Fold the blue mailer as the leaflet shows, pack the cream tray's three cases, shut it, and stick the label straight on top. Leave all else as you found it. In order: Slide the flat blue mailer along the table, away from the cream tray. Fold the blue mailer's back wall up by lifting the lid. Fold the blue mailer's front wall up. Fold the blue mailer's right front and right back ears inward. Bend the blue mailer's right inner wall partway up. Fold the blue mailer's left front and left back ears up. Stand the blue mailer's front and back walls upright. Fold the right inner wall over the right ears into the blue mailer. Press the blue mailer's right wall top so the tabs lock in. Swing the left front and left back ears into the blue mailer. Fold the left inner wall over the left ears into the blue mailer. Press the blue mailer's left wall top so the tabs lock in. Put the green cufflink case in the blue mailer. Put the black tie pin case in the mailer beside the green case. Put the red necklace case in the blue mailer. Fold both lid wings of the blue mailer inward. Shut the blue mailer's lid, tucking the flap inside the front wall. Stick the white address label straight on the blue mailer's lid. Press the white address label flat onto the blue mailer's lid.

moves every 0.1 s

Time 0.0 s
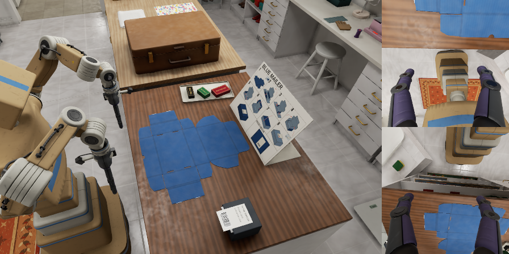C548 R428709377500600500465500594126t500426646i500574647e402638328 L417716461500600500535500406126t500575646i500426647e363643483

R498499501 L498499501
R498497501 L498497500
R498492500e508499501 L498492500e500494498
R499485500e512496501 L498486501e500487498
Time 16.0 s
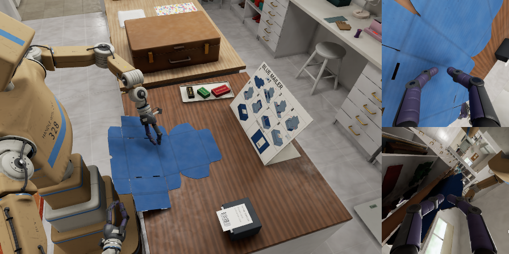C548 R431742362493513599440420506004t500489645i500510647e408679285 L461738438534581453573446459014t500511646i500481649e401668509

R510471495490509527500 L478498498480458515500e484524520
R511470499489510528500 L478500497478455516500i500506498e484525515
R518474503490512528500 L477501496477454517500
R528480507491513526500 L477502496477453517500
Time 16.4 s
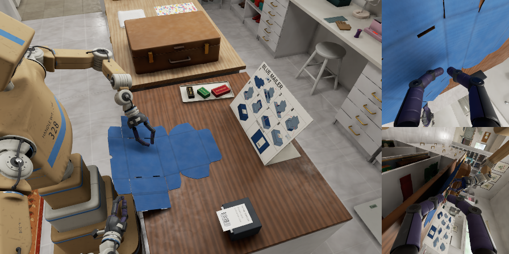C548 R438732362502526597479406526004t500489645i500510647e403665278 L452738437547576454588464530006t500511646i500489647e393679517

R540488514493516524500 L478502496478455516500
R551493520493519523500 L478502496479456515500
R557497523494520521500e523508512 L481504495482464511500
R559498524494521521500 L484507494485471507500
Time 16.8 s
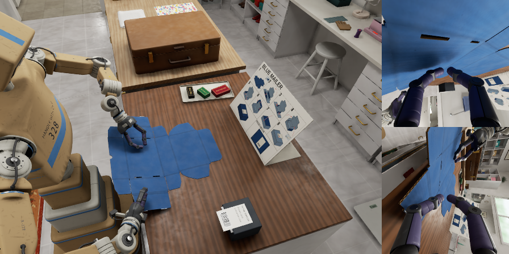C548 R461730370516538591518408535004t500489645i500510647e408666281 L445740435557574463559495581005t500511646i500489647e389690515

R560499525494522522500 L488511493489478502500
R557502525495522522500 L491513493492484499500
R556505525499522523500 L491515492493488497500
R553508526502523525500 L491515492494489496500
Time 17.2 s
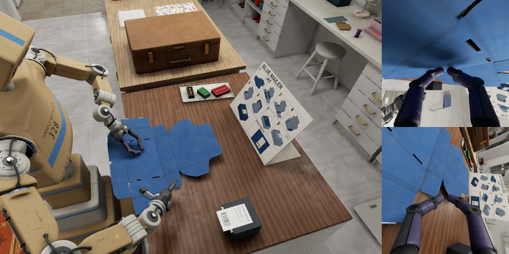C548 R483732379527548583553420529004t500489645i500510647e422671291 L442745432564570468541504591005t500511646i500490646e383699513

R550510526505523525500 L492515493494489496500
R548512525506522525500 L492515493494488496500
R540516523506519522500 L494511497496492497500
R531519521505515518500
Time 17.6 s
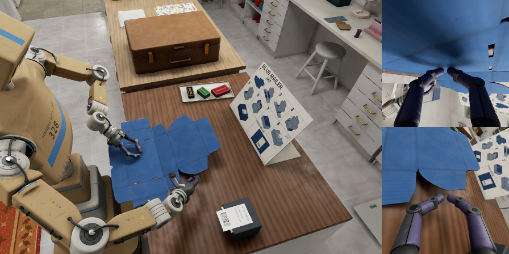C548 R505738390533553578584446500004t500489645i500510647e434677308 L440748430574563474526509596005t500511646i500490646e384699510

R521521516504511512500
R512520512503506508500
R506515508502503504500
R502509505501502502500
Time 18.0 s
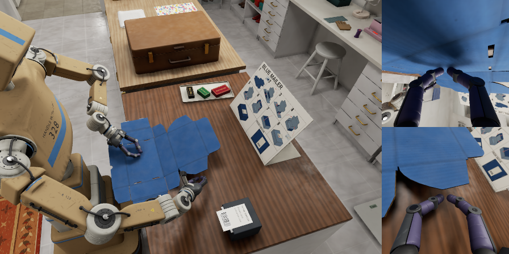C548 R511746395534554577590456491004t500489645i500510647e438683321 L440748430574563475526509596005t500511645i500490646e385699510

R500503502
hold
hold
R493498514503498501500 L495510499500501502500t500499501
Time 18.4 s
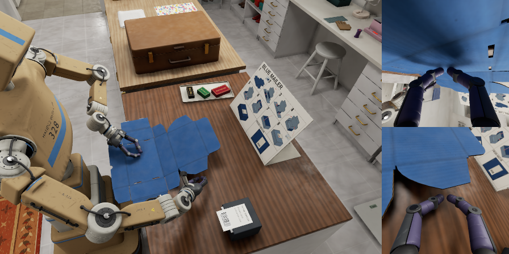C548 R511747395534553577590457491004t500489645i500510647e438684322 L440748430574563475526509596005t500511645i500490646e385699510

R488496525506496502500
R488490526506494500500
R491482519505491496500 L495510498
R491474511504487491500e505489501 Lt500500502
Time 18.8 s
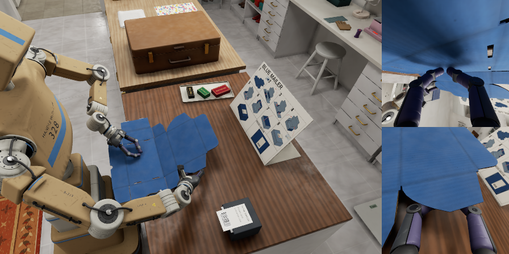C548 R507743404527547584590457495004t500489645i500510647e439685325 L440748430574563475525509596004t500510646i500490646e385699510

R488469503504483485500e504486494
R482467498504479481500t500500501 Lt500501501
R475469496504475478500
R469473494504472475500
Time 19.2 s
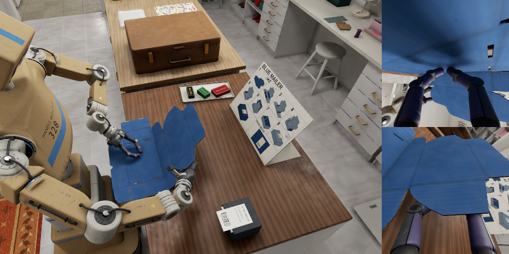C548 R500730405512537592574434517005t500489646i500510647e440679320 L440748430574563475525509596005t500511646i500490646e385699510

R467477493503472474500
R464482494501471472500
R462486496500471471500
R461491498499472470500
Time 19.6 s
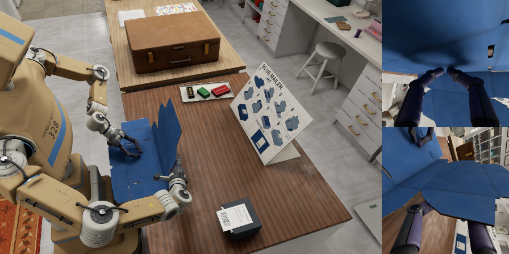C548 R483723402485536592523411538004t500490646i500510647e440671316 L440748430574563475525509596005t500511646i500490646e385699510

R460497500497473471500
R463502501496477474500t500499500
R466505501495480477500
R471508500495485481500t500498500e501479500 Lt500501502
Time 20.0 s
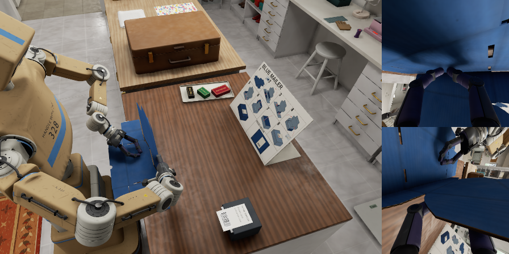C548 R468724402473549583477413543003t500490646i500510647e441661314 L440748430574563475525509596005t500511646i500490646e385699510

R476510499495488485500
R482510498495492489500
R485510499495495492500t500497501
R488509499496497494500 Lt500502501
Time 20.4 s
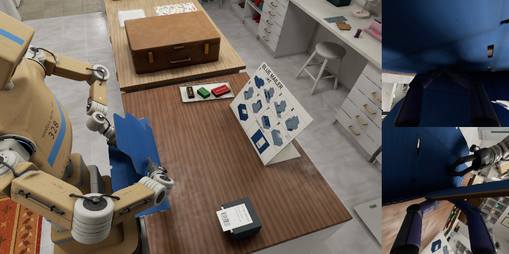C548 R461729401473558576459421546004t500490645i500510647e441656314 L440748430574563475525509596004t500510646i500490646e385699510

R489508499497498495500t500497501
R491507500497499496500t500496501
R494506500498501498500e499505498
R510496499500505506500e499509500
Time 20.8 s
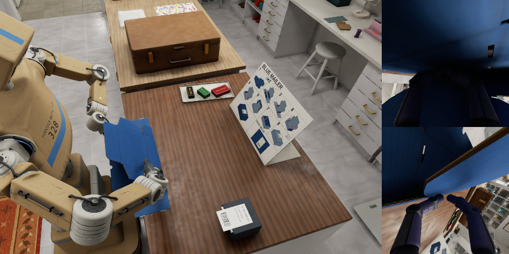C548 R458732400475562575456424548005t500489645i500510647e441656313 L440748430574563475525509596005t500511646i500490646e385699510

R526487498503511514500t500497502e501511503
R534487498501518520500e502510506
R534493497497524522500t500499501e502508505 Lt500502501
R533501495494526521500
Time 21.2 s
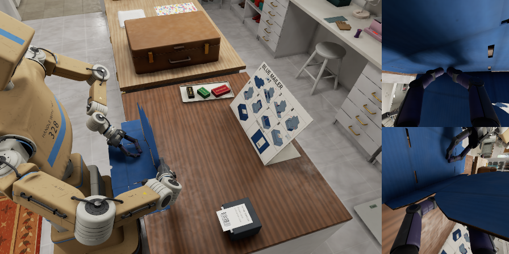C548 R471728400478556580489417555007t500487647i500510647e441659314 L440748430574563475525509596005t500511646i500490646e385699510

R533508494492526518500t500501500
R535514493492524512500
R536517491492520505500t500502499
R533515488491518500500
